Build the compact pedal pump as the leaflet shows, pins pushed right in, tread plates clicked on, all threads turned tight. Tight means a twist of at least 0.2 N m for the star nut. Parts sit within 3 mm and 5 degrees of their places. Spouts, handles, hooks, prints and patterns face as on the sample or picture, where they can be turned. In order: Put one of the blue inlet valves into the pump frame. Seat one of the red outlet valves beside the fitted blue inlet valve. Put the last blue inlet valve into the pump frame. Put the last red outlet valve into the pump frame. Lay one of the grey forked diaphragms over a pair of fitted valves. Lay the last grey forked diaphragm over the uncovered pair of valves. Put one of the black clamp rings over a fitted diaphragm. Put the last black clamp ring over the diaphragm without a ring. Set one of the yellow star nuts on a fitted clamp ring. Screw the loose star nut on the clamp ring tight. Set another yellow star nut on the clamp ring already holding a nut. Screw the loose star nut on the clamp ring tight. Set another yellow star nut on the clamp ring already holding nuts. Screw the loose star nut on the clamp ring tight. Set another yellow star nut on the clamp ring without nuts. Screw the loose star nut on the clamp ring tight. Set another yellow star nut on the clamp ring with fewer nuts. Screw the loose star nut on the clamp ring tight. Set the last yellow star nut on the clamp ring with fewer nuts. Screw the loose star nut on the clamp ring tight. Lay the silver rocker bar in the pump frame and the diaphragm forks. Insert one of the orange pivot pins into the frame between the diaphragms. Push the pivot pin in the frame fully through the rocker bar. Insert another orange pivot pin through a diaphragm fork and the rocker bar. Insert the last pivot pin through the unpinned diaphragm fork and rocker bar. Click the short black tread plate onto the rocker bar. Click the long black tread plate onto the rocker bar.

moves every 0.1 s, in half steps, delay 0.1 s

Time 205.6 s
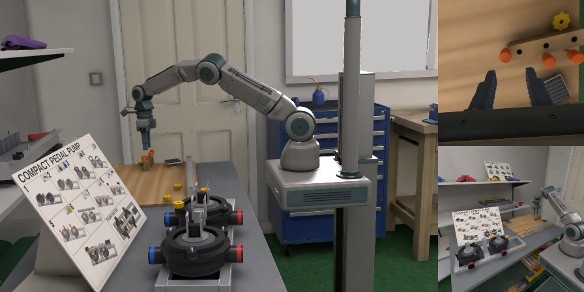C513 R421603728501600500504500600038e493524683

R458526591502484501500
R465528579500486500500
R477526553500490500500
R486522532500494503500
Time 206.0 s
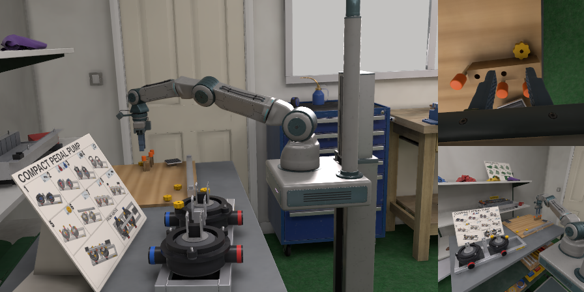C513 R414609744501600500494500600038e489547699

R493512512
hold
hold
hold
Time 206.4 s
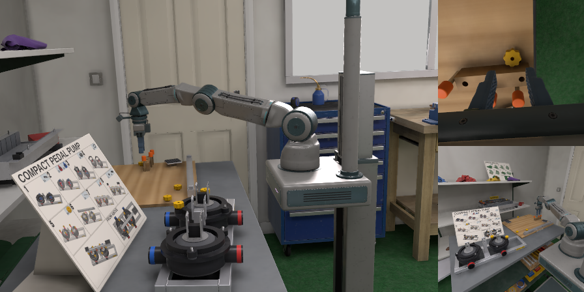C513 R413611746500600500493500600038e489550701

hold
hold
R495512504
R491528506500500503500
R491546506
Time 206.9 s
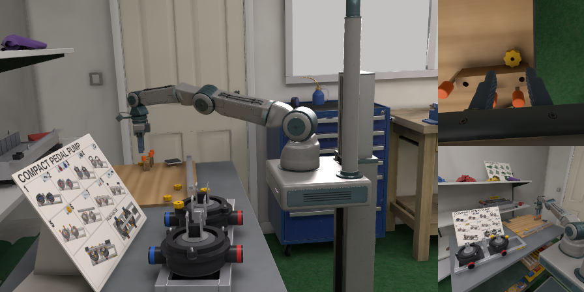C513 R412612746500600500493500600038e489553702

R494548501
R497548500499500502500
R500544500
R502530501
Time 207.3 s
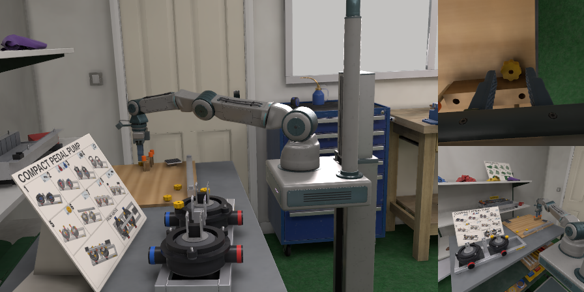C513 R411622747498600500493500600038e488557702

R501518498
R500508500
R500504500
hold
